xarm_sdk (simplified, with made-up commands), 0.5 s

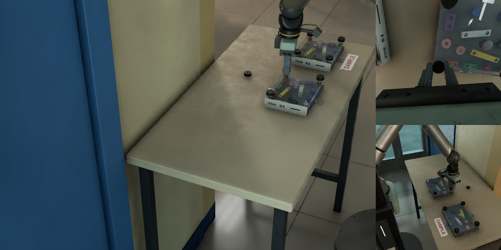R -36 -457 854, 0 0 -100, 98 22 0, 23. Camera 1689 48 1849, -73 -38 -57, -44 90 -3
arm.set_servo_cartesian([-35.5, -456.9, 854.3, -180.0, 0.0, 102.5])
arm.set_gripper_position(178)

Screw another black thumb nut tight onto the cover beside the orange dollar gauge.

arm.set_servo_cartesian([-35.1, -457.0, 852.2, -180.0, 0.0, 47.5])
arm.set_gripper_position(2)
